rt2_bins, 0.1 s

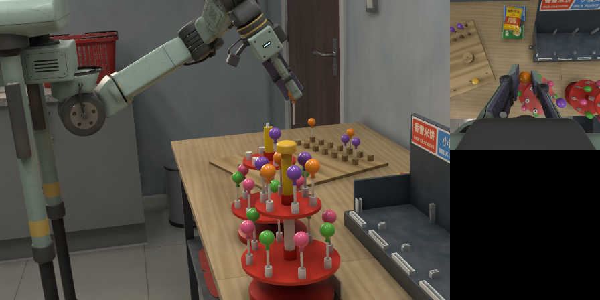R 696 -313 306, 50 -1 -87, -3 -100 0, 22. Base. Camera 358 -1520 544, 14 95 -28, 98 -17 -6

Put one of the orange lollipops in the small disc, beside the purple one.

0 121 115 127 128 128 128 216 128 128 128
